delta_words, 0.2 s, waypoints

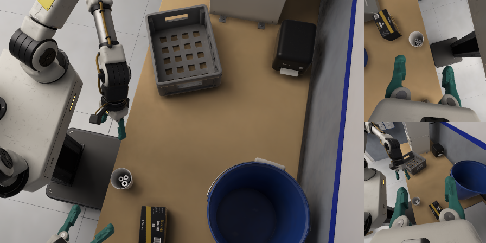R -217 750 34, 46 41 78, 88 -16 -44, 72. L -246 990 310, -21 86 -46, -74 17 65, 72. Camera 1273, -4 95 31, 100 4 0

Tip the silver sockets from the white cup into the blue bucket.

R right 0 tipaway 0 L left 1 down 47 near 15 tipnear 4 ccw 10 tipleft 3
